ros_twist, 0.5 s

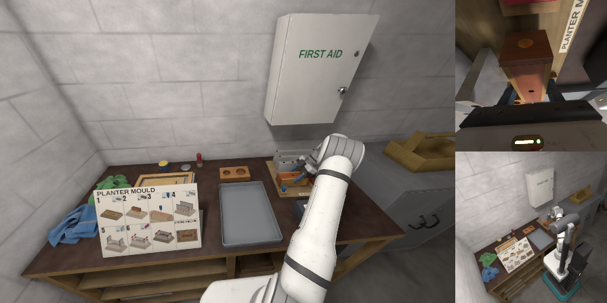R 594 -282 78, 1 55 -83, -100 2 0, 57. Base. Head -5 36. Camera 11 142 704, 81 -7 -59, -9 -100 0

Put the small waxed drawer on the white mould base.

twist: {linear: {x: 0.009, y: 0.209, z: 0.073}, angular: {x: 0.00, y: 0.00, z: 0.00}}
gripper: {position: 0.047}
cmd_vel: {linear: {x: 0.000, y: 0.000}, angular: {z: 0.000}}
head: {pan: 0.00, tilt: 0.00}
